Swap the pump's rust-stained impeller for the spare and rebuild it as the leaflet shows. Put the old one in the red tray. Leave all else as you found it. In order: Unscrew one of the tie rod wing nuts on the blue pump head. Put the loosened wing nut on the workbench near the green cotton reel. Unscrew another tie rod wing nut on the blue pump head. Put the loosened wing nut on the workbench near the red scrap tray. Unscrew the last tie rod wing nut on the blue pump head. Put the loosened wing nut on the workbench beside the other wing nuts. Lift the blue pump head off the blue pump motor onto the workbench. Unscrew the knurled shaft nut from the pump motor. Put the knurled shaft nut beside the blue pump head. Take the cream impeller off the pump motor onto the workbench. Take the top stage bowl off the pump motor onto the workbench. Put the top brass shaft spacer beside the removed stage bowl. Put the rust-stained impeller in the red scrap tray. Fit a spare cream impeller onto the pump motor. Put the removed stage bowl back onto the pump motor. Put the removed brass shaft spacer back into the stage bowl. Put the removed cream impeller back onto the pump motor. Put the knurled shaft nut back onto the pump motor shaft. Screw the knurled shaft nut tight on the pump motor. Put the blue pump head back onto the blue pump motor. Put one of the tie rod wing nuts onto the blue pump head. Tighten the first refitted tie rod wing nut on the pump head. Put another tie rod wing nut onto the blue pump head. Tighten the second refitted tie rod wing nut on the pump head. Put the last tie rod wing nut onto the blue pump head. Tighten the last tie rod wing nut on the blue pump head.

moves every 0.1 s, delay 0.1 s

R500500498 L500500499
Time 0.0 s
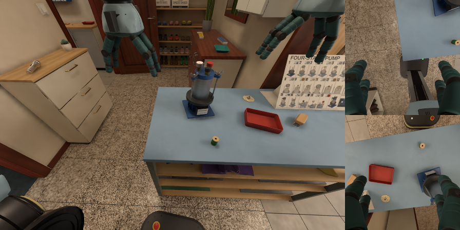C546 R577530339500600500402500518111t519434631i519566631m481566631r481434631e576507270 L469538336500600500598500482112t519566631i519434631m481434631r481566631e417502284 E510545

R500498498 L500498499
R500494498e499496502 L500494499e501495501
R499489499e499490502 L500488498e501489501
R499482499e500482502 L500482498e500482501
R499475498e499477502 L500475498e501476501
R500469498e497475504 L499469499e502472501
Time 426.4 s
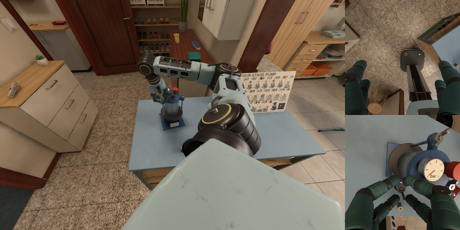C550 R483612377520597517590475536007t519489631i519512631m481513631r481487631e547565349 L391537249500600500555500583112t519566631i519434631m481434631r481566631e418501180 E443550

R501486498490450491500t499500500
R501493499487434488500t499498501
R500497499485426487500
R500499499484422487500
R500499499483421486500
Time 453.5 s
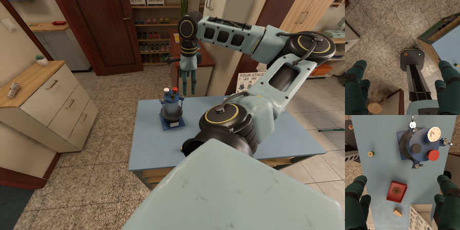C550 R517582370503600504491497600111t519434631i519565632m481565631r481435631e578536325 L390536250500600500555500583112t519566631i519434631m481434631r481566631e417501180 E443550

R544495489
R528498493
hold
hold
hold
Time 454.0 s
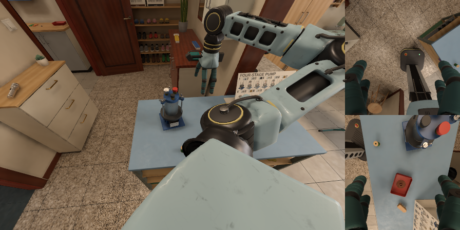C550 R533580367500600501492499600111t519434631i519566631m481566631r481434631e585534311 L390536250500600500555500583112t519566631i519434631m481434631r481566631e417501181 E443550

hold
hold
hold
hold
hold
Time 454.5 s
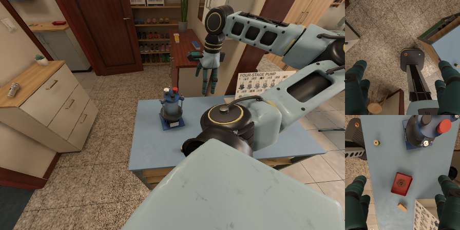C550 R533580367500600500492500600111t519434631i519566631m481566631r481434631e586534311 L390536250500600500555500583112t519566631i519434631m481434631r481566631e417501181 E443550

hold
hold
hold
hold
hold
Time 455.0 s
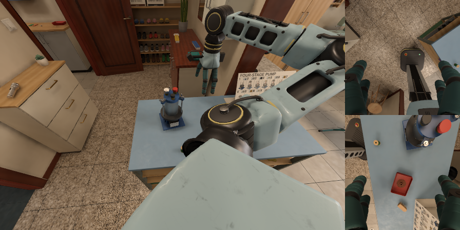C550 R533580367500600500492500600111t519434631i519566631m481566631r481434631e586534311 L390536250500600500555500583112t519566631i519434631m481434631r481566631e417501181 E443550

done
